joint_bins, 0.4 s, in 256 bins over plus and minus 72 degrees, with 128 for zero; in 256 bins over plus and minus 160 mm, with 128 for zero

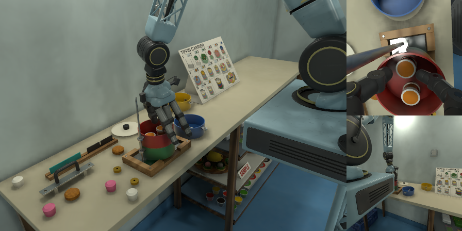R joints -4 30 19 130 -48 26 -104, 546 132 125, 11 -14 -98, -97 18 -14, 41, tips 0 -33 176, 30 124 158, 0 31 178, -30 124 158. Torso joints 557. Base. Camera -72 759 592, 59 -67 -45, -76 -64 -4

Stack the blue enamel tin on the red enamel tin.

128 128 128 128 128 128 127 69 128 128 128 128 128 127 128 128 128 128 128 127 128 128 128 128
